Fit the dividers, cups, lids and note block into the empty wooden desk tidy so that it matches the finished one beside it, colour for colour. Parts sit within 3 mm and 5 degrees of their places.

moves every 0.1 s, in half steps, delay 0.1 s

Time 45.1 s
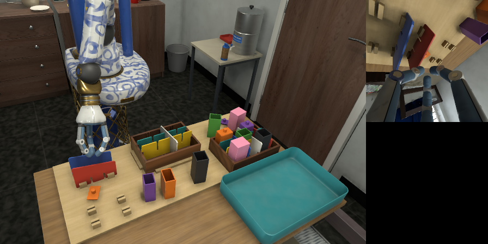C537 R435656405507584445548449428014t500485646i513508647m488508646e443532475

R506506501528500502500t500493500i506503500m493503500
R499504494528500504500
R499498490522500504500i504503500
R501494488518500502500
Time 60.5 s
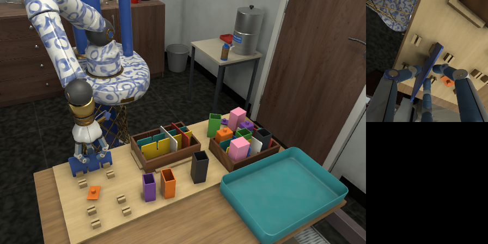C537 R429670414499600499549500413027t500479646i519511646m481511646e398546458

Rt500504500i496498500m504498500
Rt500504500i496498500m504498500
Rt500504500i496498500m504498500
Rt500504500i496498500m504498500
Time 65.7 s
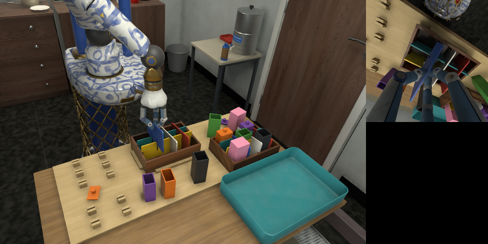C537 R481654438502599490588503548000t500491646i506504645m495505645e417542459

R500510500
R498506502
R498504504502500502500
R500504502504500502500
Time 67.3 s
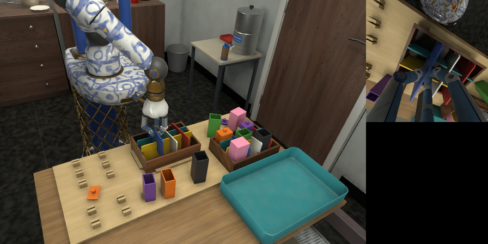C537 R482662437498600497587503548000t500491646i506504645m495505645e420549452

R500508500
R500510500
R500510500
R500510500
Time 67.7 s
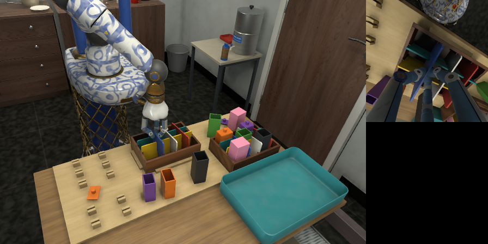C537 R482664437498600497587503548000t500491646i506504645m495505645e421550451

R500508500
R500508500
R500510500e499512492
R500510500
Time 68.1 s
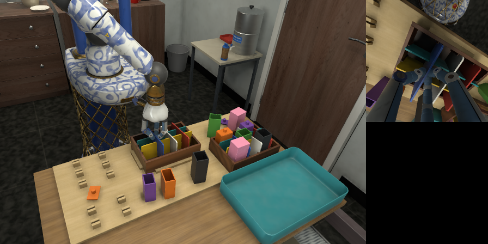C537 R482666437498600497587503548000t500491646i506504645m495505645e421551451

R500510500
R500510500
R500508500
hold
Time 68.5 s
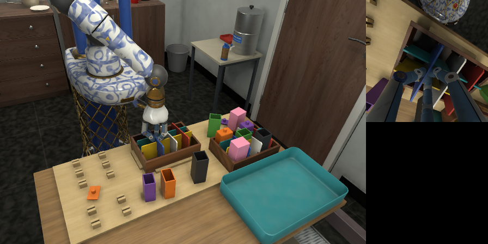C537 R482668437499600497587503548000t500491646i506504645m495505645e421553449

R500506500
hold
R500500500
hold
R500500500
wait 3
Rt500518489i479487483m521486483
R500498500t500506497i492495495m508495495
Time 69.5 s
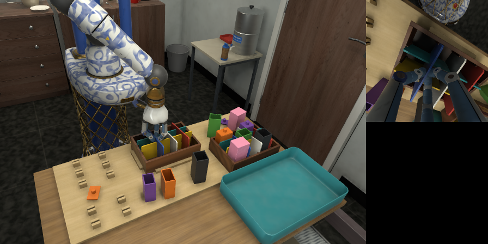C537 R482668437498600497587503548000t500491646i506505645m495505645e421553449

Rt500499500i501500500m499500500
Rt500499500i501501500m499501500
Rt500499500i501501500m499501500
R500498500t500499499i501501499m498501499
R500486500t500498499i502501499
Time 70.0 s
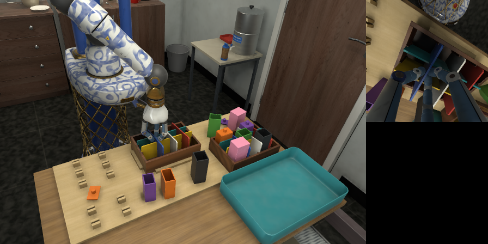C537 R482668437498600497587503548005t500488647i508506646m494506646e421552450

R500472500m498501500
R498466500i501500500
R498468500i502500501m497501501
R500480500t500500501i503500501m496500501
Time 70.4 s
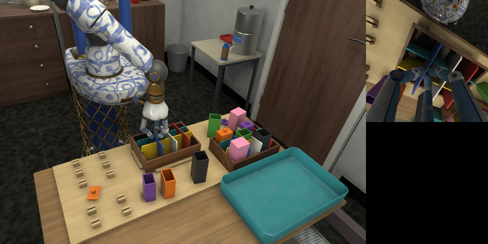C537 R482662438499600497588503548009t500486646i509507645m492507646e419549452

hold
Ri502501501
hold
R500498498500502500500t500497500i503502501m497502500
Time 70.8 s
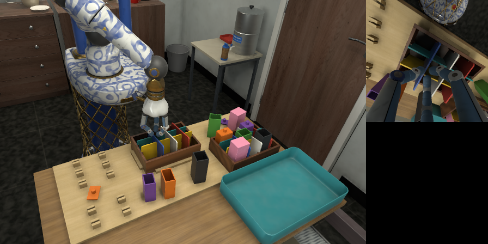C537 R482661437498600497587503548012t500486647i512507646m488507646e419548453

R501488492496510496500t500491500i507504500m492504500
R503478484489522491500t500486500i512507500m488507500
R506476472480540480500t500483500i515508500m485509500
R509482461474554472500i512507500m488507500e504454543
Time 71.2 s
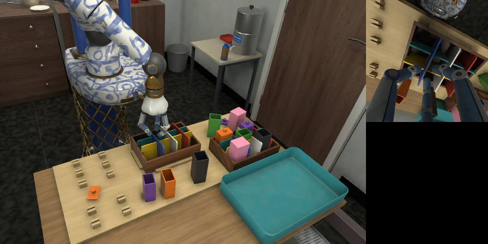C537 R483657434505599489594500534037t500472647i522513646m478513646e419543457

R510488453475560466500e514456545
R510492451475562462500e530460545
R512494451480562458500e533470537
R512494453488560457500e517488516
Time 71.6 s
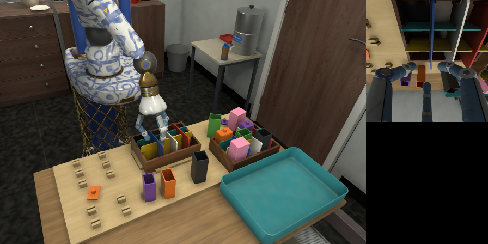C537 R485655424519593468598479498052t500466647i529517646m471517646e422537464

R512492451494560457500e489512487
R513490445500564458500
R517490441506566458500
R517490439512564459500
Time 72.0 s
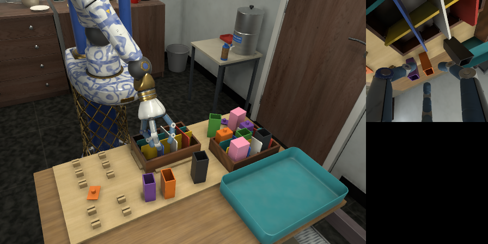C537 R488653412529584454573449454053t500466647i530517646m470517646e420540460

R517490439515564461500
R515490441517562463500
R512494451515550471500
R509494465510536479500
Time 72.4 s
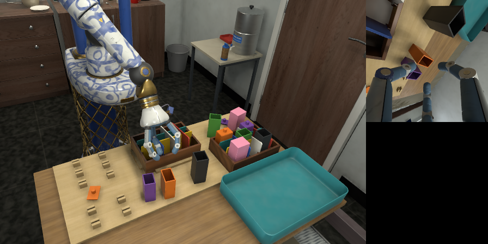C537 R491651400530581450532442425053t500466647i530517646m470517646e416546454

R506496482505520488500
hold
hold
hold
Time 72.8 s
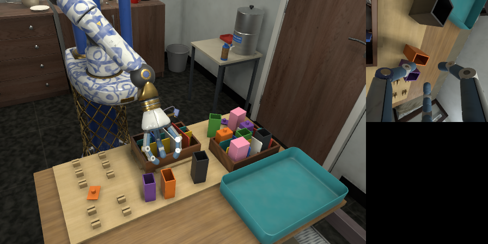C537 R492651397530581449522443421053t500466647i530517646m470517646e416548453

R500502496511500507500
R503506490525500516500
R512510483540498528500
R513520485551498533500
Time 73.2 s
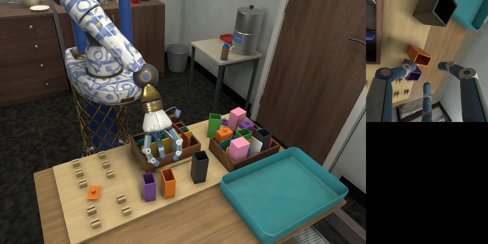C537 R492652395520590462527458414053t500466647i530517646m470517646e420551451

R515542489557496533500e546614434
R513560491554496531500e567622444
R506564495534498521500e557594465
R502552498513500511500
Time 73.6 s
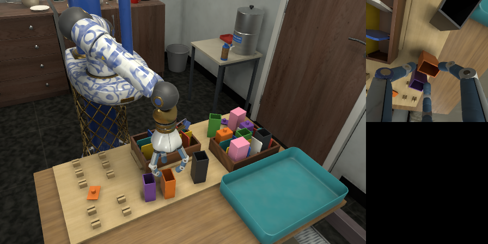C537 R494662395502600496533496406053t500466647i530517646m470517646e427569441

R498528500
R498508498500500500500
R498500498
hold
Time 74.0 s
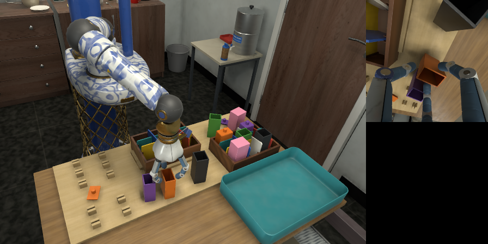C537 R494667394499600499534499406053t500466647i530517646m470517646e432576439

hold
R500500500t500503500i498499500m502499500
Rt500505500i493496500m507496500
Rt500505500i492495500m508495500
Rt500505500i496497500m504498500
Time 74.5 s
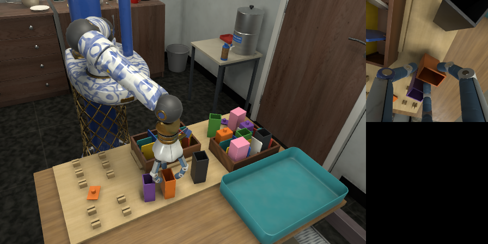C537 R494667394499600499534499406043t500470647i525515647m475515646e432576439

Rt500505500i499499500
Rt500502499i496498499m504498499
Rt500509496i486492494m514492494
Rt500516493i476487488m523487488
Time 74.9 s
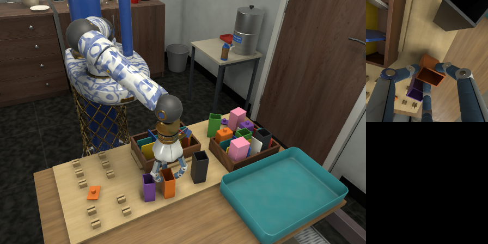C537 R494667394499600499534499406038t500474646i524513647m476513646e432576439

R500496500t500518491i473486485m526486485
R500476500t500518491i473486484m527486485
R500450502500502500500i473487485
R495418508500506500500t500517492m527487485
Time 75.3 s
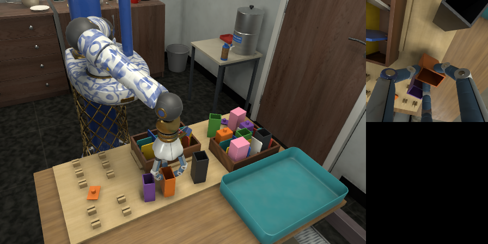C537 R494664394500600499533499406033t500477645i522511646m478512645e432575439

R490398517500514500500i473486484e480438522
R480396540500534500500e467422533
R468410564500552500500e460412543
R461438581502564502500e457412553
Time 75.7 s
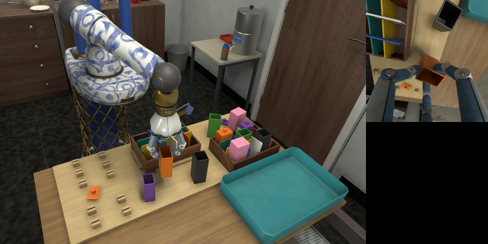C537 R491644400500600498516498401033t500477645i522511646m478512645e427562444

R458466589502572500500e463418557
R456484591502574500500e469424562
R454490592502576500500e476428568
R454492592504576500500e484430573
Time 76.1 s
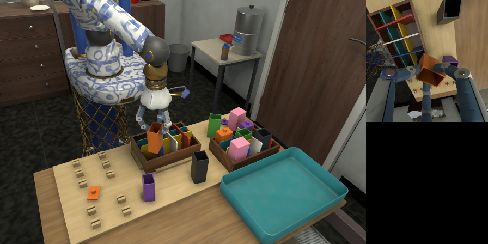C537 R482637421500600498460498408033t500477645i522511646m478512645e418540460

R454496590504576500500e489436577
R456508589502574500500e497444576
R459522585502568502500i472487484m528487484e504456567
R471536560502548500500
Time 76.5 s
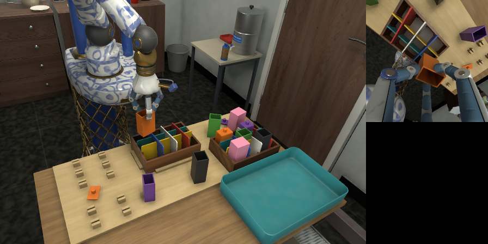C537 R473639440500600498420499440033t500477645i522511646m478512645e418528476

R483542531502526500500
R495528512502510500500
R500510504
hold
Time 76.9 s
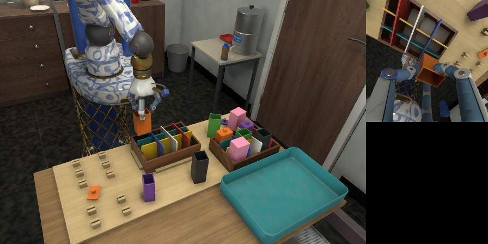C537 R471645444500600499413499451033t500477645i522511646m478512645e419528476

hold
hold
hold
R500502500498500502500
R500504500496500502500
